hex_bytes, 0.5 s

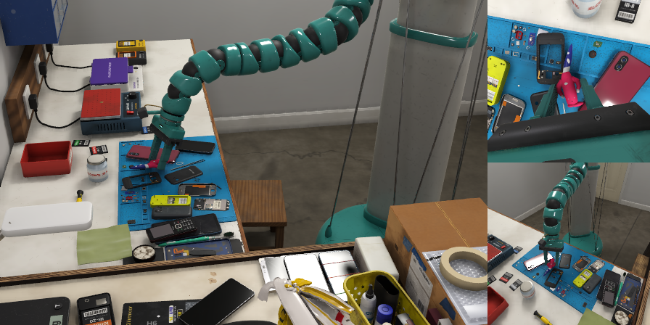R -237 907 1460, -32 92 -23, -57 1 82, 44. Camera 1701, 1 53 85, 100 -1 0

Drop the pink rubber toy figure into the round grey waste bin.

63365144485D7EC6D4B11
